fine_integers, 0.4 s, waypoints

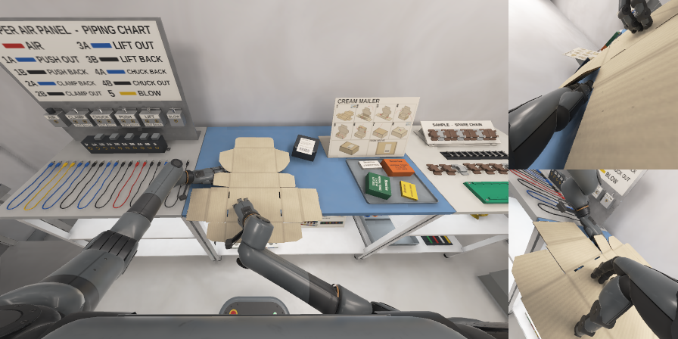R 428 47 875, 14 2 -99, 92 36 14, 83, tips 16 -3 124, 28 97 125, 6 96 124, -17 97 121. L 643 194 825, 29 -28 -91, -34 86 -37, 28, tips 58 -103 74, 33 -143 96, 6 -153 102, -22 -142 101. Base. Head 0 49. Camera 127 0 1515, 66 0 -75, 0 -100 0
42800,4696,87536,17110,25037,1538,8297,1633,-303,12414,2813,9650,12474,560,9637,12376,-1706,9676,12112,64298,19381,82456,-5775,28082,-5018,2841,5849,-10297,7426,3335,-14295,9610,560,-15282,10193,-2155,-14155,10062,0,0,0,-8,8490

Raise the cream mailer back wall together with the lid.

43400,4696,86736,17936,26350,-56,8278,1733,-296,12317,2801,9646,12419,560,9679,12453,-1751,9675,12118,64498,19180,82456,-5768,28064,-5028,2832,5824,-10341,7439,3313,-14256,9623,560,-15345,10077,-2165,-14438,9669,2,0,4,-25,8485
